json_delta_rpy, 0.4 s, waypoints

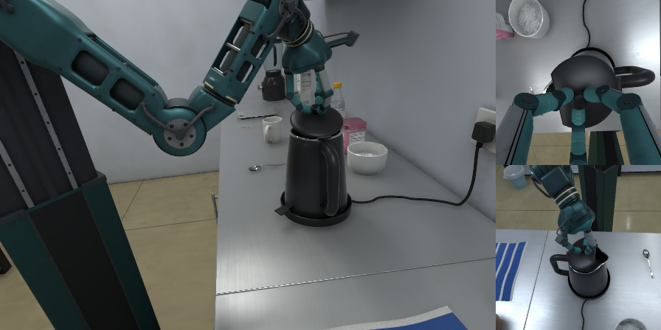R 332 456 268, 7 25 -97, 7 -97 -24, 17, tips 0 -16 151, 15 9 152, -15 9 152. Camera 632 -102 436, -62 66 -43, 76 65 -10

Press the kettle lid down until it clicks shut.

{"arm": {"position": {"x": -7.9, "y": 6.5, "z": -16.6}, "rotation": {"roll": -10.0, "pitch": -9.8, "yaw": 0.9}, "grip": 0.02, "thumb": {"thumb_x": 0.0, "thumb_y": 13.5, "thumb_z": -6.7}, "index": {"index_x": -17.7, "index_y": -10.3, "index_z": -10.4}, "middle": {"middle_x": 17.1, "middle_y": -10.5, "middle_z": -10.5}}}
